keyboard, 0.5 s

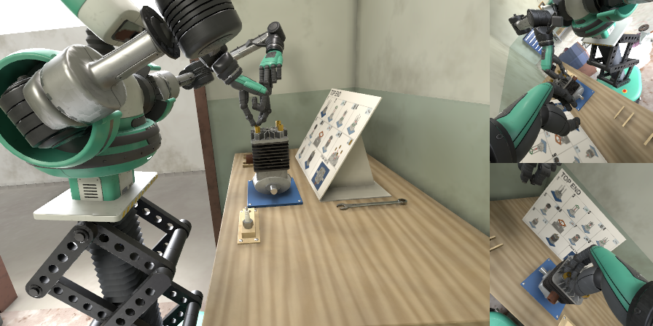R 20 133 806, 0 100 1, 97 0 23, 2, tips 12 38 123, 24 59 126, 5 52 124, -10 41 57, -21 40 52. L 78 65 1023, 0 100 0, 34 0 94, 20, tips 15 -30 124, 24 -65 126, 7 -64 125, -10 -40 66, -21 -39 59. Base. Camera 347, -3 30 95, 100 9 0

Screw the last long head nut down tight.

R> d3 f3 s1 q51 z5 thumb -5 -9 1 index 2 8 1 middle 0 2 -2
